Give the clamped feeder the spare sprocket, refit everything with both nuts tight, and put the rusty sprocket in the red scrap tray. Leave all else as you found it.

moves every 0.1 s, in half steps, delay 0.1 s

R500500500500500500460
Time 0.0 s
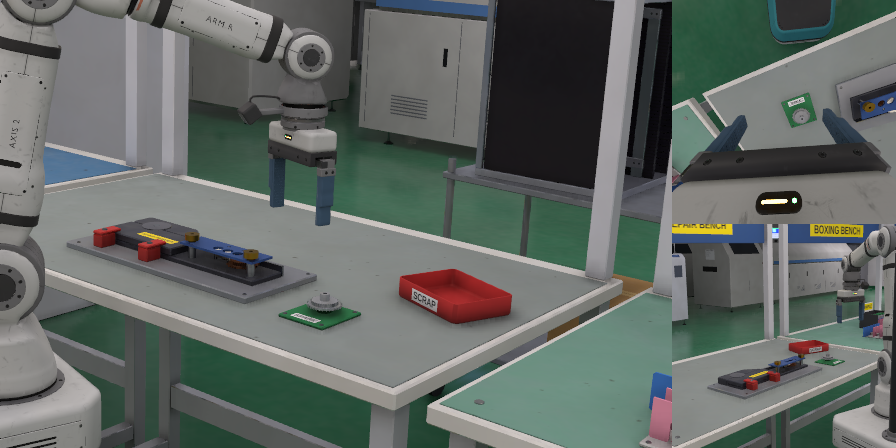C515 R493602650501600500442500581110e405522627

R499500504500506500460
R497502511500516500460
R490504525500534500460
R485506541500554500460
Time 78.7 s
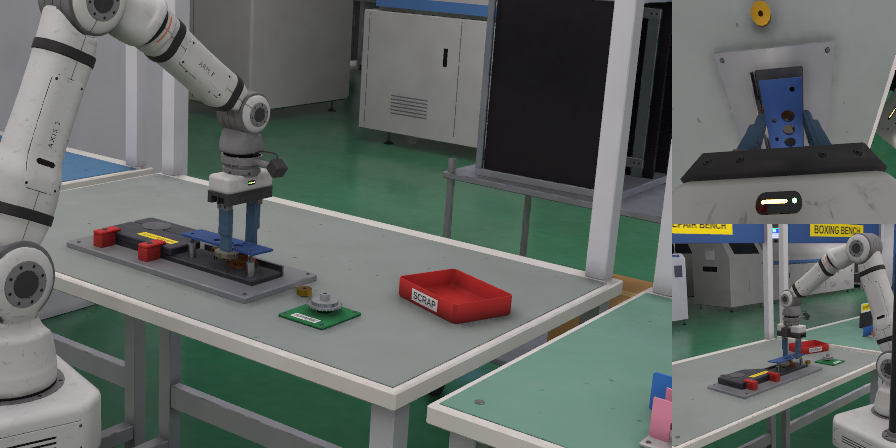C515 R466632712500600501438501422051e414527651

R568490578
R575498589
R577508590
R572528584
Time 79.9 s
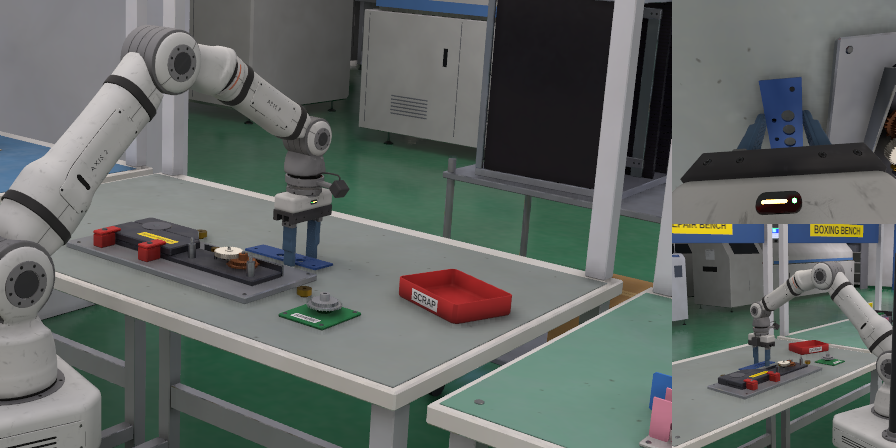C515 R492648743500600501438501422051e437550678

R500502498498500500514
hold
hold
hold
hold
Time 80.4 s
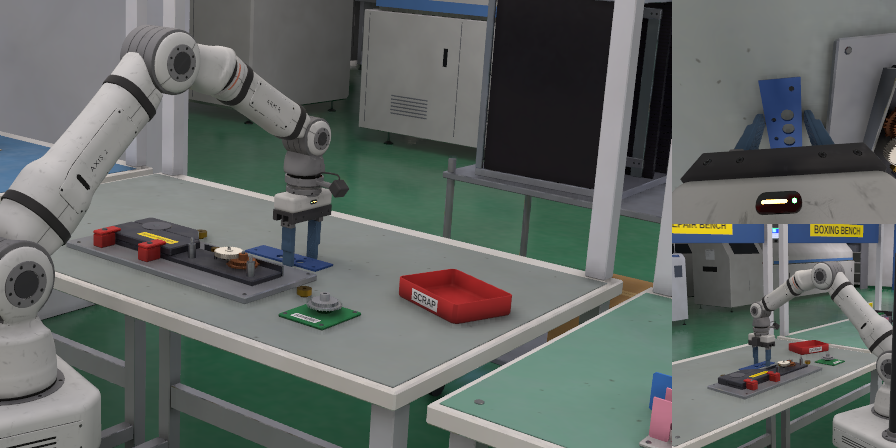C515 R492648743500600501438500421061e437550678

R500502502500500500500
R500494502
R500480502
R495456497
R487432491
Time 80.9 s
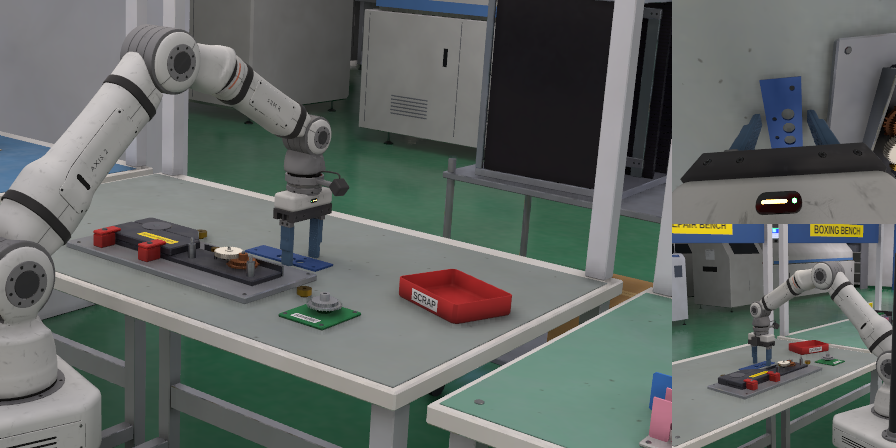C515 R492647743500600501438500422065e437550677

R472422478500500500496
R450430463
R430450447
R418472440
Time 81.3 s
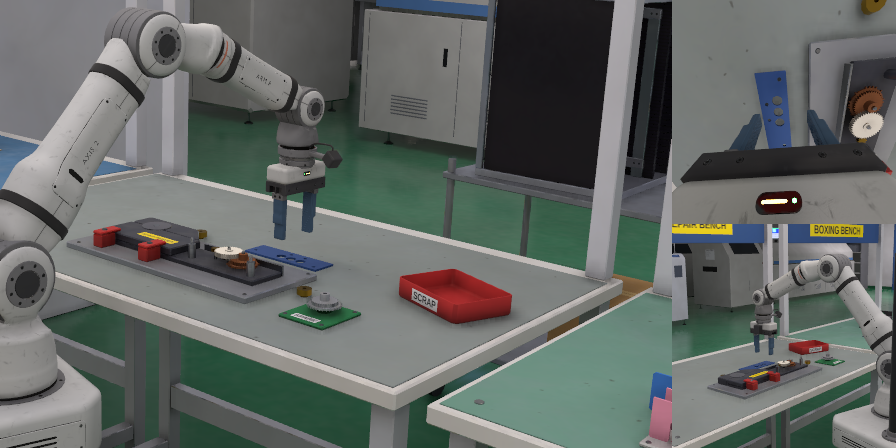C515 R487633739500600501438501422062e431542671

R413492437
R412504435
R422514441
R439524453
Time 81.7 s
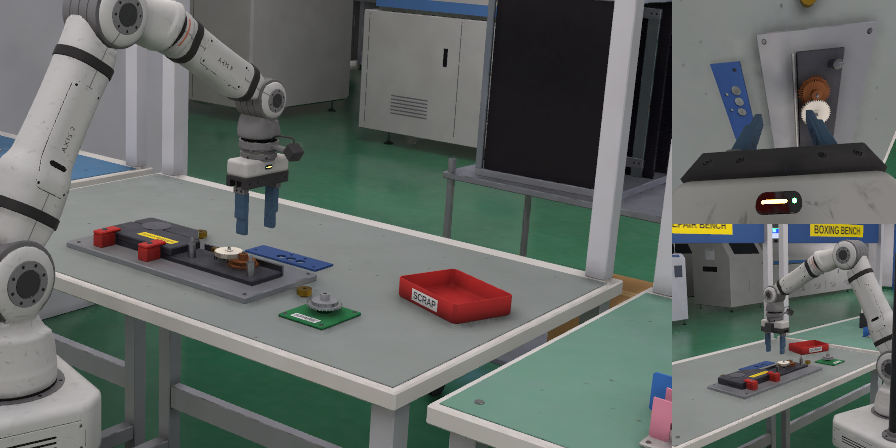C515 R468630725500600501438501422061e416529656

R462536472
R483544488
R495538497
R500520500
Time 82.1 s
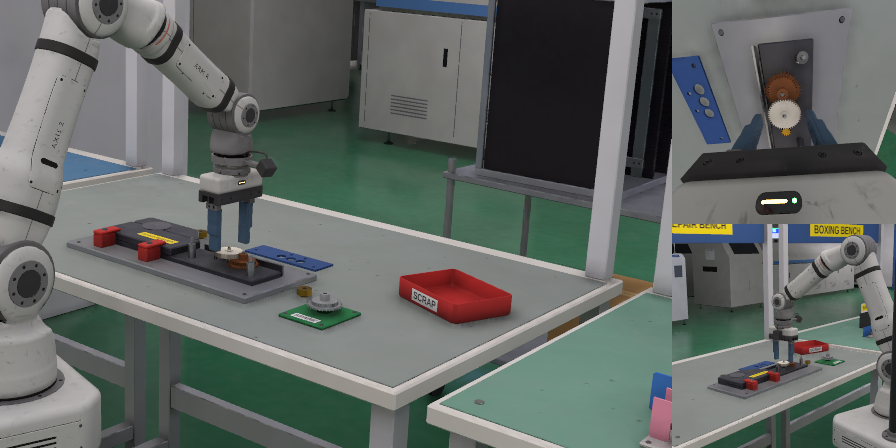C515 R461638719500600501438500422061e415529656

R500504500
hold
R500500500500500500460
R500500500500500500460
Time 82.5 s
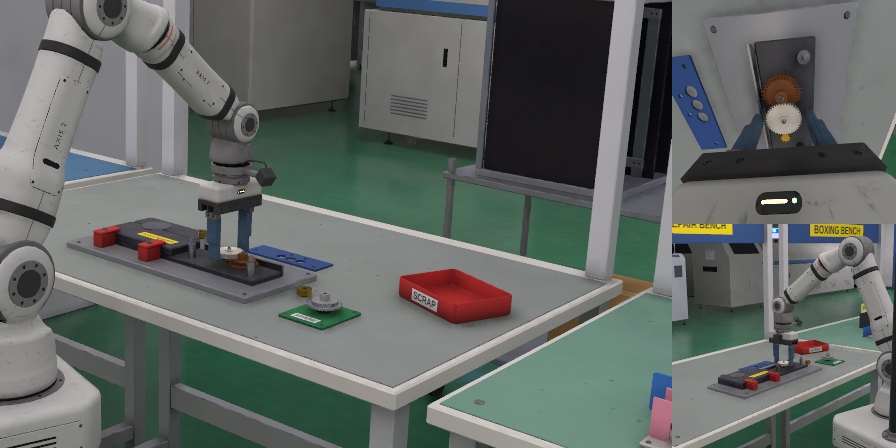C515 R461639719500600501438500422061e415529656

R500500500500500500460
R500500500500500500460
R500500500500500500490
R500500500500500500490
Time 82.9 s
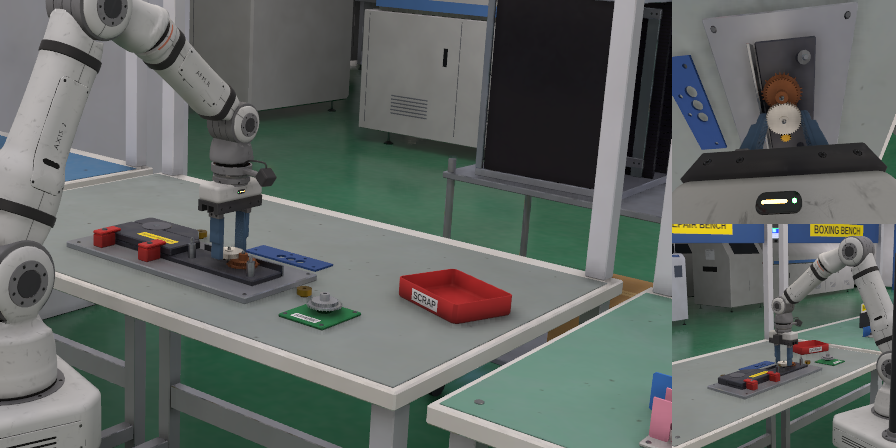C515 R461639719500600501438500422047e415529656

R500500500500500500490
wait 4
R500492500
R500484500
R500472500
R500464502
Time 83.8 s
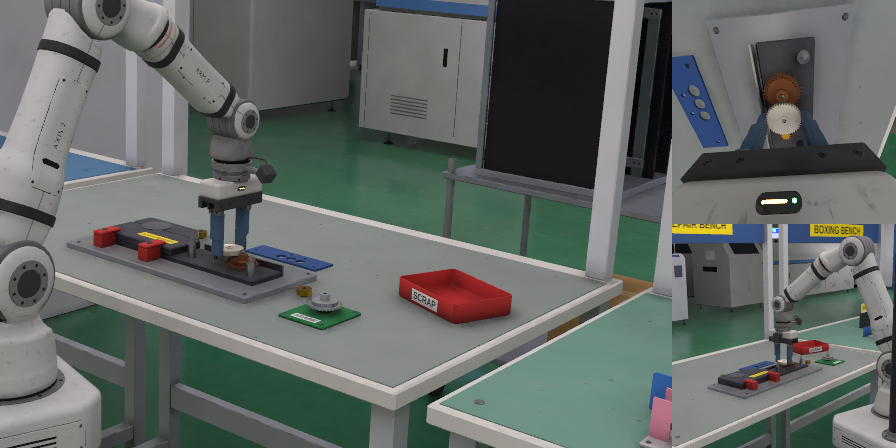C515 R461637719500600501438500422046e415529656

R499460521
R496464544
R496476575
R494488596
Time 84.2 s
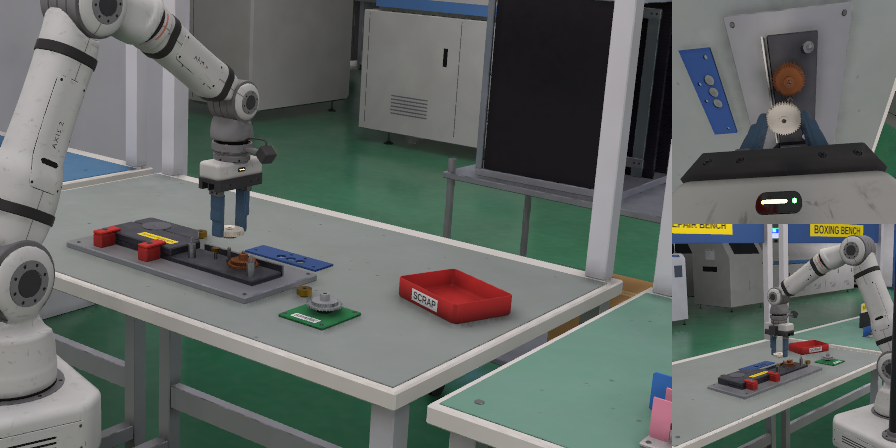C515 R460629727500600500438500422046e414529658

R494496611
R492500613
R494502611
R493510609
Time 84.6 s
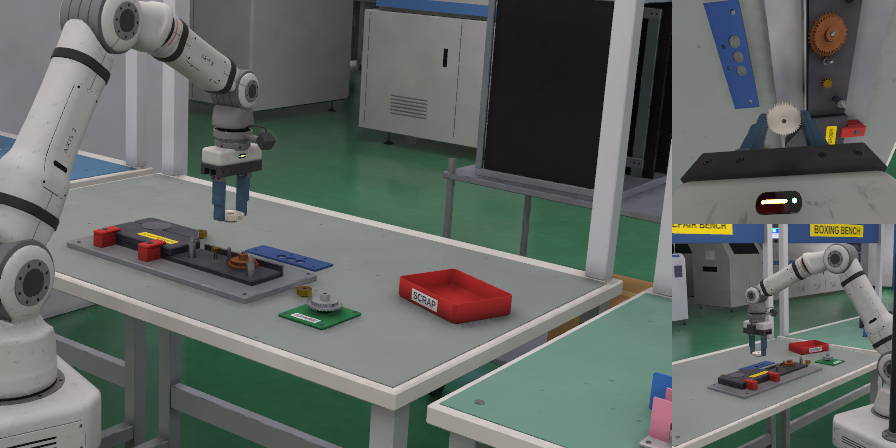C515 R459629747500600500438500421046e417535669

R494530602
R494552588
R496568559
R497570532
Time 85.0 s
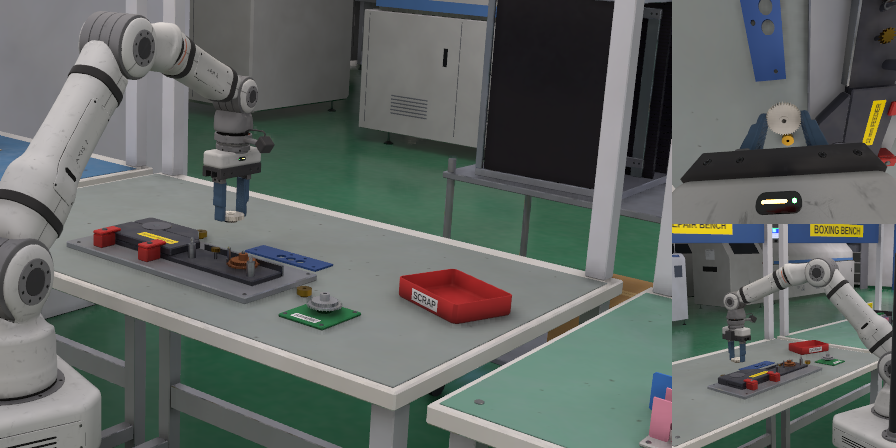C515 R457636766499600500438500422046e420546684

R500556510
R500538502
R500518498
hold
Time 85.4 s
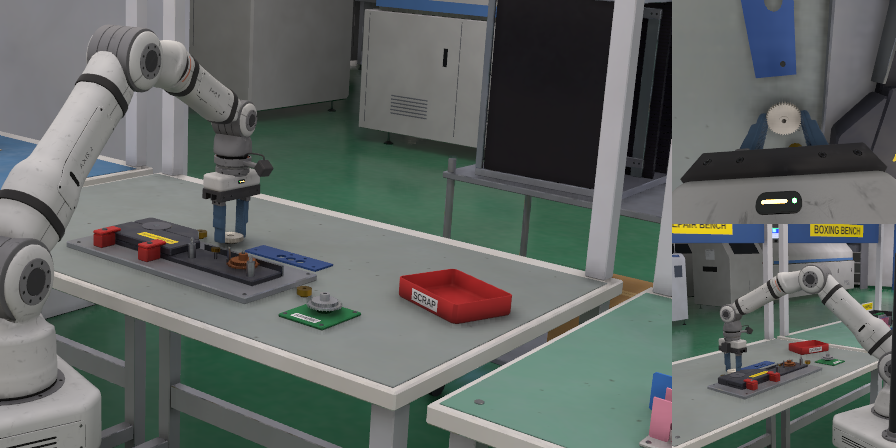C515 R457646769499600501438500422046e422552690

hold
R502500500500500500515
hold
hold
hold
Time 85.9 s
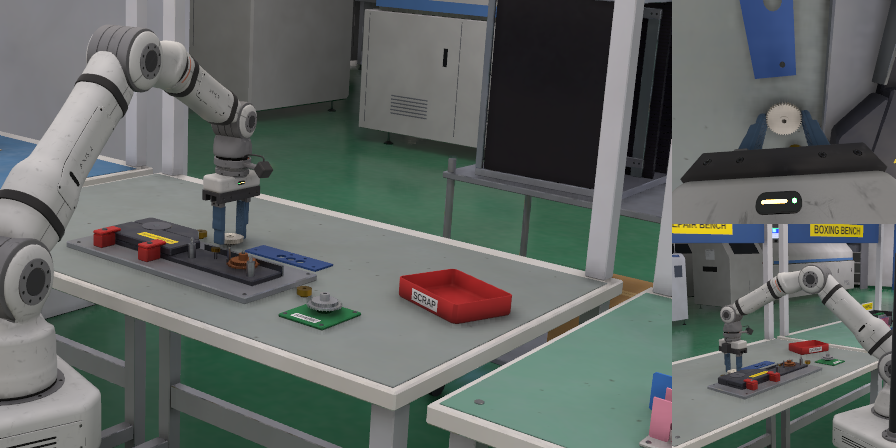C515 R457647769500600501438500422053e422552690

R500496500
R500484500
R500468498
R501442487
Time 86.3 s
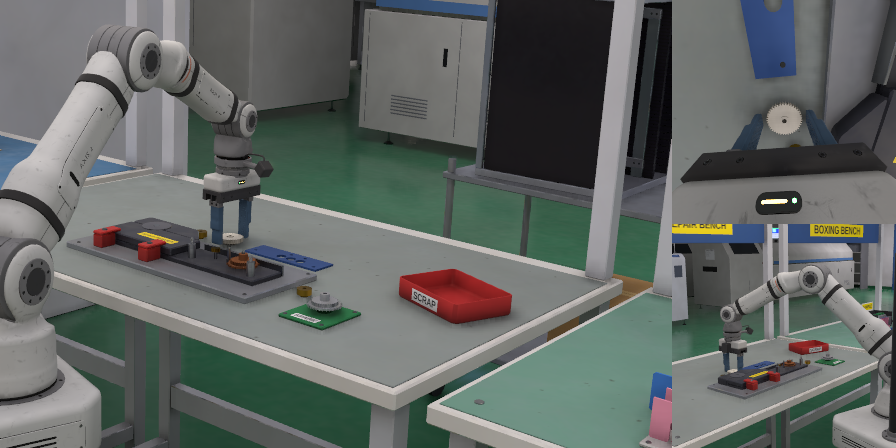C515 R457646769500600501438500422061e422552690

R505426470500500500468
R510428438
R515448410
R517472391
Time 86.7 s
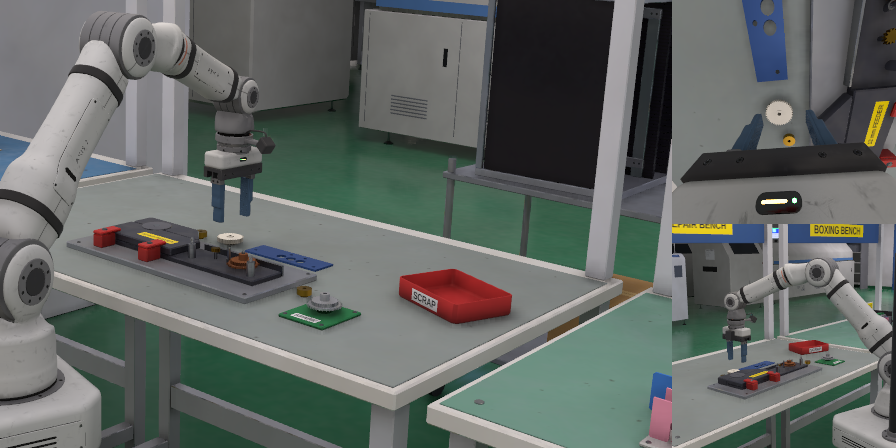C515 R459632760500600501438501422053e419542678

R520488386
R519498384
R519500384
R519502384
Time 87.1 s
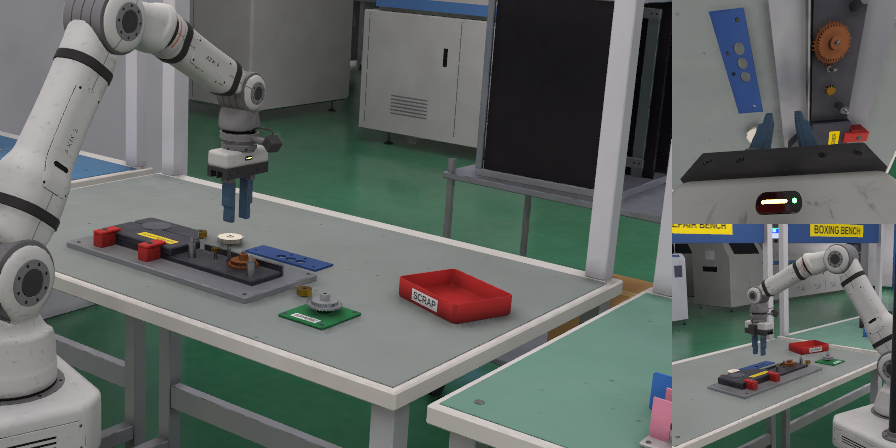C515 R463629740500600501438501422029e418534667

R518506389
R517518407
R513528433
R506540466
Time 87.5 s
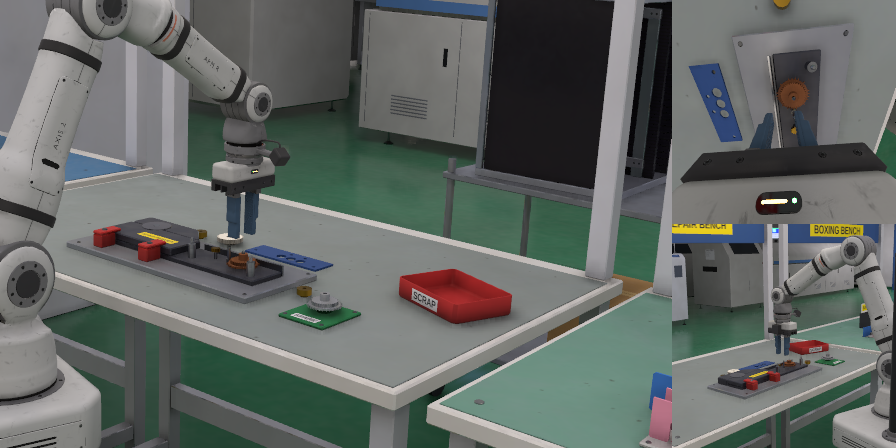C515 R467631719500600501438501422029e415528654

R501542487
R500530500
hold
R500500500
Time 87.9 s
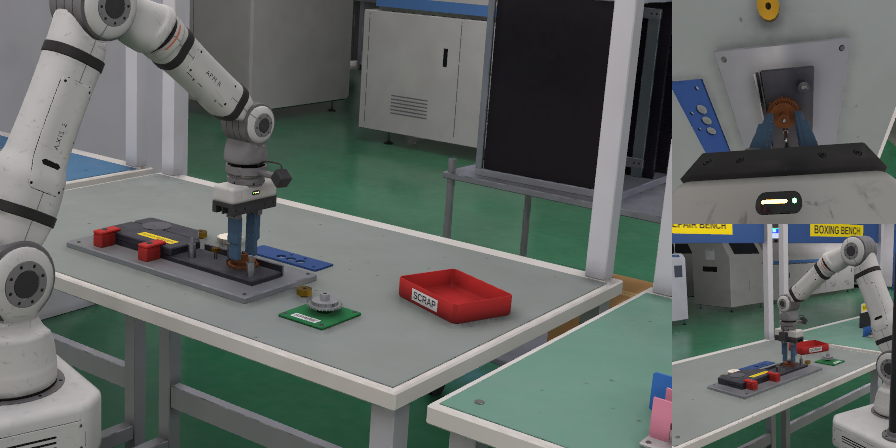C515 R468638714500600501438500422029e417529654

R500498500500500500470
R500500500
hold
hold
